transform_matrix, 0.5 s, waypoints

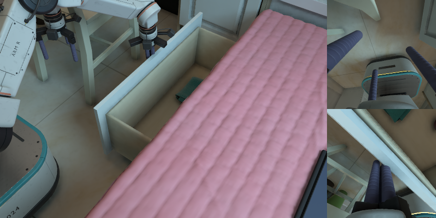R 740 -273 338, 17 4 -99, 0 -100 -4, 8. L 513 -17 384, 0 0 -100, 0 -100 0, 116. Camera -46 -853 1179, 53 35 -77, 57 -82 2
right matrix: 0.986 0.004 0.166 0.740 -0.003 -0.999 0.041 -0.273 0.166 -0.041 -0.985 0.338; gripper: 0.008
left matrix: 1.000 -0.001 -0.002 0.513 -0.001 -1.000 0.001 -0.017 -0.002 -0.001 -1.000 0.384; gripper: 0.116

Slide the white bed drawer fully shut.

right matrix: 0.987 -0.027 0.161 0.741 0.021 -0.957 -0.289 -0.402 0.162 0.288 -0.944 0.338; gripper: 0.000
left matrix: 1.000 0.000 -0.001 0.513 0.000 -1.000 0.001 -0.016 -0.001 -0.001 -1.000 0.384
